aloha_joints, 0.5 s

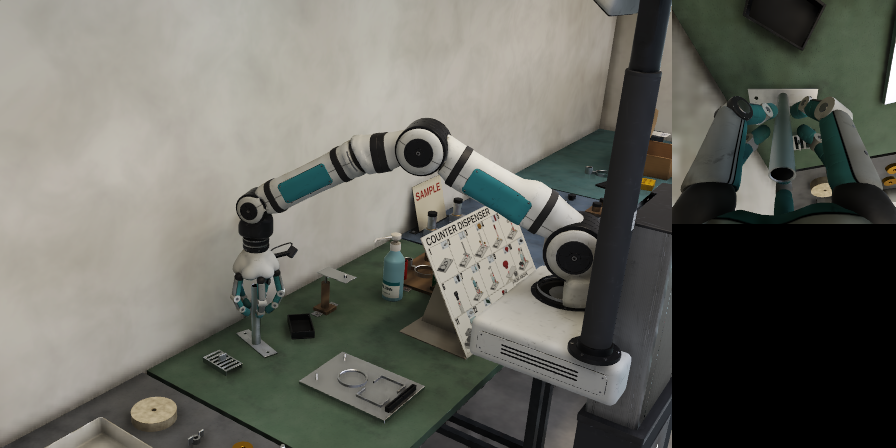R joints -19 56 65 0 59 -91, 702 225 100, 0 0 -100, -34 94 0, 35, tips 0 -26 147, 25 -8 146, 15 21 147, -15 21 147, -25 -8 146. Torso joints 716. Base. Camera -383 1390 943, 55 -75 -37, -80 -60 3
[-0.335, 0.976, 1.143, 0.003, 1.023, -1.580, 0.22, 0.000, -0.026, 0.147, 0.025, -0.008, 0.146, 0.015, 0.021, 0.147, -0.015, 0.021, 0.147, -0.025, -0.008, 0.146, 0.716, 0.000, 0.000, 0.000]

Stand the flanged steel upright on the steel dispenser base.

[-0.336, 1.006, 1.144, 0.003, 0.989, -1.580, 0.22, 0.000, -0.026, 0.147, 0.025, -0.008, 0.146, 0.015, 0.020, 0.147, -0.015, 0.020, 0.147, -0.025, -0.008, 0.146, 0.716, 0.000, 0.000, 0.000]
